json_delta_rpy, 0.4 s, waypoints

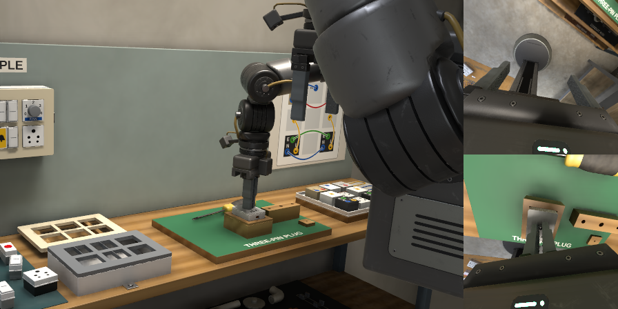R 592 -327 945, 0 0 -100, 11 -99 0, 7. L 313 -48 1228, 0 0 -100, 0 -100 0, 110. Camera -69 762 1344, 54 -81 -22, -82 -56 7

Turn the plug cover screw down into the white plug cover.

{"right": {"position": {"x": 0.8, "y": -0.1, "z": 0.4}, "rotation": {"roll": 0.2, "pitch": 0.1, "yaw": -31.9}, "grip": 0.00}, "left": {"position": {"x": 0.1, "y": -0.1, "z": -0.2}, "rotation": {"roll": 0.0, "pitch": 0.0, "yaw": -0.1}}}
